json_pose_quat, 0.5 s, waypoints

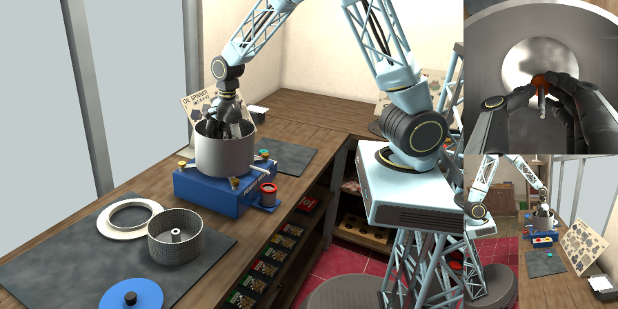R 618 -101 193, 3 0 -100, 82 -57 3, 23, tips 0 -21 174, 30 15 177, 0 25 178, -30 15 177. Base. Camera 376 1022 755, 17 -87 -46, -98 -20 1
{"arm": {"position": [0.618, -0.101, 0.193], "rotation": [0.008, 0.887, 0.462, 0.012], "gripper": 0.023, "thumb": [0.000, -0.021, 0.174], "index": [0.030, 0.015, 0.177], "middle": [0.000, 0.025, 0.178], "ring": [-0.030, 0.015, 0.177]}, "base": [0.000, 0.000, 0.000]}

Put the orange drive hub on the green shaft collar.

{"arm": {"position": [0.618, -0.102, 0.192], "rotation": [0.010, 0.876, 0.482, 0.011], "gripper": 0.041, "thumb": [0.000, -0.034, 0.175], "index": [0.030, 0.030, 0.178], "middle": [0.000, 0.031, 0.178], "ring": [-0.030, 0.030, 0.178]}}
